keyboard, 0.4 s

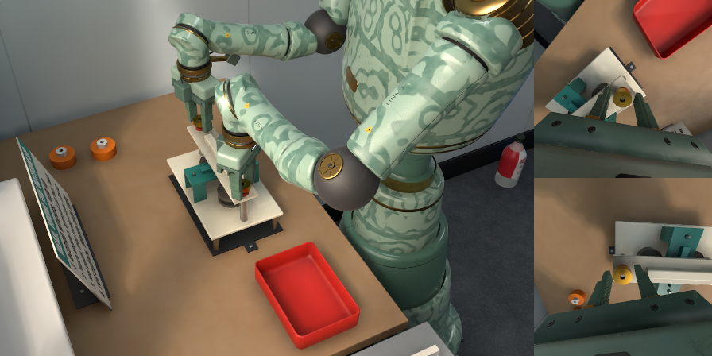R -143 908 1124, 1 100 0, 67 -1 -74, 40. L -46 908 927, 0 100 1, -44 1 -90, 40. Base. Camera 1059, 0 69 72, 100 0 0

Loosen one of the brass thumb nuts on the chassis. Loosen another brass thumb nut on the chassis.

R> d1 e26 x39 L> e27 x36
